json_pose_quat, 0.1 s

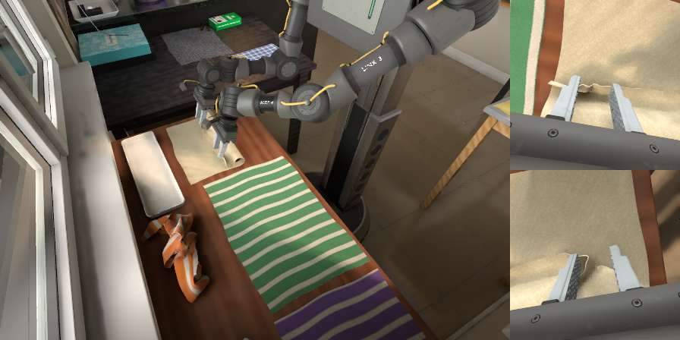R 516 -319 856, 33 -2 -94, -7 -100 0, 38. L 529 -113 856, 33 -2 -94, -6 -100 0, 38. Camera 783 602 1606, -32 -57 -76, -86 51 -1
{"right": {"position": [0.516, -0.319, 0.856], "rotation": [0.004, 0.985, -0.036, 0.168], "gripper": 0.038}, "left": {"position": [0.529, -0.113, 0.856], "rotation": [0.004, 0.985, -0.032, 0.168], "gripper": 0.038}}

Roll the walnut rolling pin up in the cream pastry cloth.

{"right": {"position": [0.522, -0.319, 0.864], "rotation": [0.004, 0.983, -0.036, 0.177]}, "left": {"position": [0.535, -0.113, 0.866], "rotation": [0.004, 0.984, -0.032, 0.177]}}
